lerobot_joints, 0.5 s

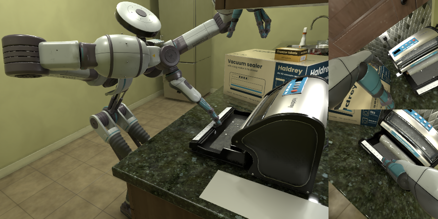R joints -5 114 49 134 90 -66 52, 551 -236 69, -24 -4 -97, 94 22 -24, 38, tips 72 128 92, 38 177 119, 6 196 115. L joints 153 37 -77 104 85 -99 66, 690 67 364, 0 0 -100, -100 0 0, 119, tips 21 14 152, 30 -130 154, 6 -130 154. Torso joints 313. Camera 968 -958 452, -54 75 -38, 83 56 -6
{"right_j1.pos": -4.7, "right_j2.pos": 114.3, "right_j3.pos": 48.7, "right_j4.pos": 134.4, "right_j5.pos": 90.3, "right_j6.pos": -66.2, "right_j7.pos": 52.1, "right_grip.pos": 32, "right_thumb_x.pos": 72.4, "right_thumb_y.pos": 127.8, "right_thumb_z.pos": 92.0, "right_index_x.pos": 37.6, "right_index_y.pos": 177.1, "right_index_z.pos": 119.5, "right_middle_x.pos": 5.7, "right_middle_y.pos": 195.7, "right_middle_z.pos": 115.4, "left_j1.pos": 152.8, "left_j2.pos": 37.0, "left_j3.pos": -77.1, "left_j4.pos": 103.9, "left_j5.pos": 85.0, "left_j6.pos": -98.9, "left_j7.pos": 65.7, "left_grip.pos": 100, "left_thumb_x.pos": 21.5, "left_thumb_y.pos": 13.6, "left_thumb_z.pos": 151.9, "left_index_x.pos": 29.9, "left_index_y.pos": -129.6, "left_index_z.pos": 153.6, "left_middle_x.pos": 5.8, "left_middle_y.pos": -130.1, "left_middle_z.pos": 154.5, "t1.pos": 312.5}

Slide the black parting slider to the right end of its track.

{"right_j1.pos": -1.0, "right_j2.pos": 104.2, "right_j3.pos": 46.5, "right_j4.pos": 131.0, "right_j5.pos": 90.8, "right_j6.pos": -74.5, "right_j7.pos": 44.1, "right_grip.pos": 31, "right_thumb_x.pos": 72.0, "right_thumb_y.pos": 128.0, "right_thumb_z.pos": 92.7, "right_index_x.pos": 38.0, "right_index_y.pos": 176.6, "right_index_z.pos": 119.6, "right_middle_x.pos": 4.8, "right_middle_y.pos": 193.4, "right_middle_z.pos": 119.1, "left_j1.pos": 152.8, "left_j2.pos": 37.1, "left_j3.pos": -77.1, "left_j4.pos": 103.9, "left_j5.pos": 85.0, "left_j6.pos": -98.9, "left_j7.pos": 65.6, "left_grip.pos": 100, "left_thumb_x.pos": 21.5, "left_thumb_y.pos": 13.6, "left_thumb_z.pos": 151.9, "left_index_x.pos": 29.9, "left_index_y.pos": -129.6, "left_index_z.pos": 153.6, "left_middle_x.pos": 5.8, "left_middle_y.pos": -130.1, "left_middle_z.pos": 154.5, "t1.pos": 312.6}
